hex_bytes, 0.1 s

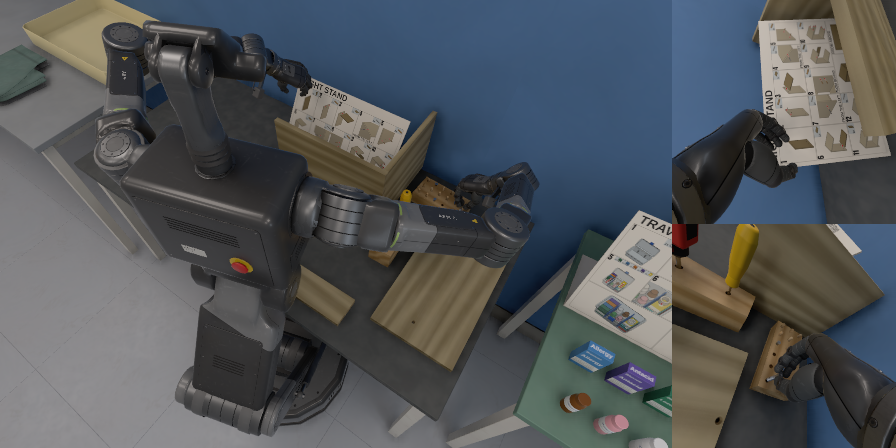R 401 950 725, 0 100 0, -68 0 74, 3, tips 16 39 123, 24 57 125, 6 57 125, -10 42 59, -21 41 53. L -133 778 1051, -7 86 50, -100 -9 2, 34, tips 15 -22 124, 21 -72 126, 4 -71 125, -13 -72 122, -28 -74 109. Base. Camera 1050, 0 83 56, 100 0 0

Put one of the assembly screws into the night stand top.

8018017EA800800800FFF800800800800800800800800800800800800800800800800800800800800800A37800800800800800800800800800800800800800800800800800800
